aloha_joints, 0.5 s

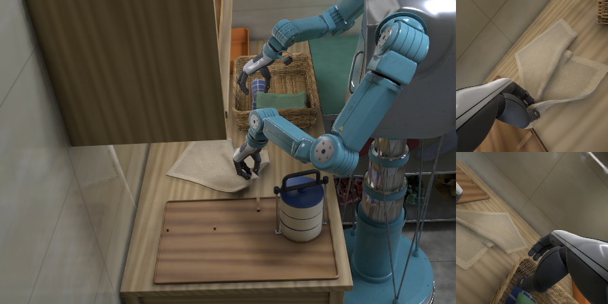R joints 31 30 -50 114 15 -81 47, 443 -119 188, 0 0 -100, 99 15 0, 48, tips 15 15 124, 21 78 125, 4 78 125. L joints 31 30 -57 93 25 -74 51, 416 164 64, -31 0 -95, -95 -1 31, 0, tips 15 -44 122, 21 -55 125, 3 -53 123. Torso joints 454. Base. Camera 196 1460 1221, 17 -76 -63, -98 -16 -7
[0.540, 0.528, -0.988, 1.618, 0.441, -1.291, 0.898, 0.00, 0.015, -0.044, 0.122, 0.021, -0.055, 0.125, 0.003, -0.053, 0.123, 0.538, 0.519, -0.876, 1.991, 0.265, -1.422, 0.822, 0.50, 0.015, 0.015, 0.124, 0.021, 0.078, 0.125, 0.004, 0.078, 0.125, 0.454, 0.000, 0.000, 0.000]

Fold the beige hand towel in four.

[0.582, 0.447, -1.016, 1.549, 0.438, -1.279, 0.842, 0.00, 0.020, -0.075, 0.104, 0.019, -0.032, 0.113, 0.004, -0.045, 0.119, 0.538, 0.518, -0.877, 1.991, 0.265, -1.422, 0.823, 0.50, 0.015, 0.015, 0.124, 0.021, 0.078, 0.125, 0.004, 0.078, 0.125, 0.454, 0.000, -0.001, 0.069]
